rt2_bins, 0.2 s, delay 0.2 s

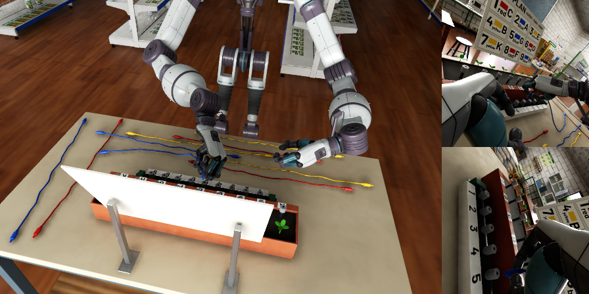R 899 2 94, 45 -29 -84, 69 71 12, 1, tips 23 38 133, 28 64 135, 9 56 79. L 768 234 142, -31 -85 -43, -94 34 1, 13, tips 24 -35 133, 26 -82 135, 9 -55 93. Base. Camera 1590 176 861, -74 -13 -66, -20 98 4

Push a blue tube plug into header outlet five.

0 128 129 128 131 131 128 255 128 128 128 128 128 128 128 128 128 128 128 128 128 128 128 227 128 128 128 128 128 128 128 128 128 128 128 128
